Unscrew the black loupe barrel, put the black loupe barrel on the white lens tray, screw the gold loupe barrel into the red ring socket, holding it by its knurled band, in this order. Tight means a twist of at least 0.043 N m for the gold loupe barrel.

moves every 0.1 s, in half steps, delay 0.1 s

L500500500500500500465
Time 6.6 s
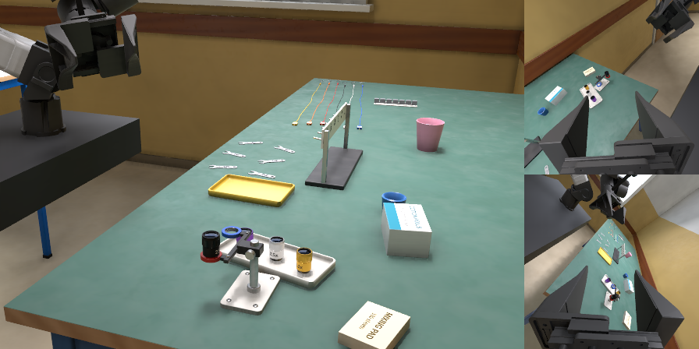C521 R433529368532513594575436483075 L452529435541544420409513460075

L502500498504504496500
L506502494510512488500
L510502492516516482500
L512504488520520478500
L514504484526526472500
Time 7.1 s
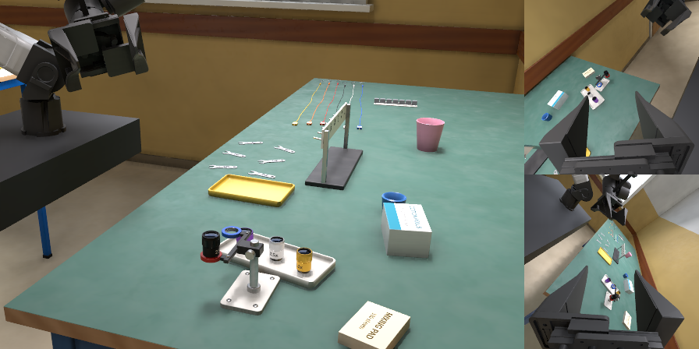C521 R433529368532513594575436483075 L452530433538547420407522469075

L518508478530534466500
L522514472538544454500
L526518466544554444500
L530522462550566436500
L534524458553576430500
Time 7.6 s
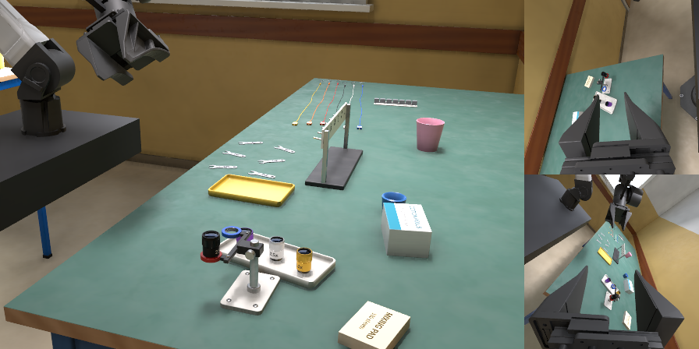C521 R433529368532513594575436483075 L457534426526561425424560523040

L536528456551582428500
L536530454549586430500
L536530454545590430500
L538528452543596430500
L538528454538598434500
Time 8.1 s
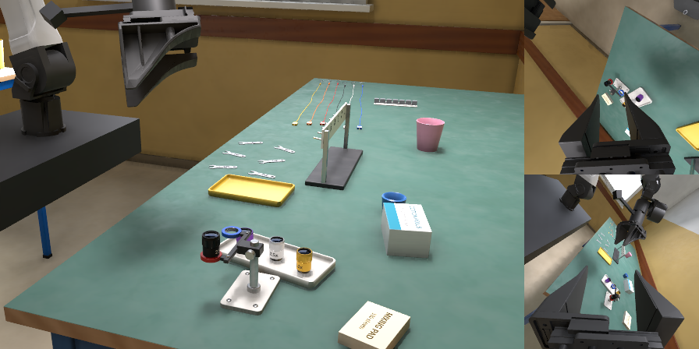C521 R433529368532513594575436483075 L465541415515577439506561579040

L538526452536602436500
L538528454532602440500
L536528454530606442500
L536530454530608446500
L534530454530610452500
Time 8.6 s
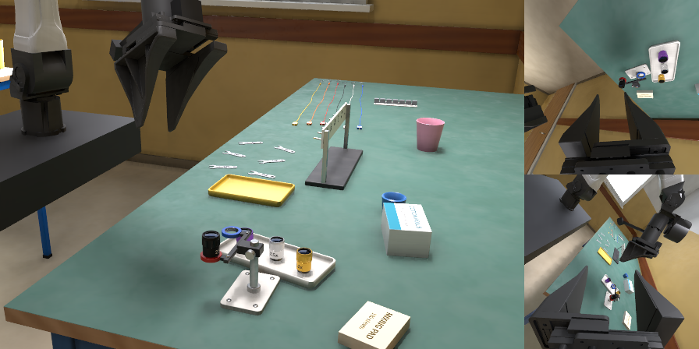C521 R433529368532513594575436483075 L473547405509586450584521551040

L536532452530612458500
L538534452532614464500
L536536450532616470500
L536538450530618478500
L530538456526606488500
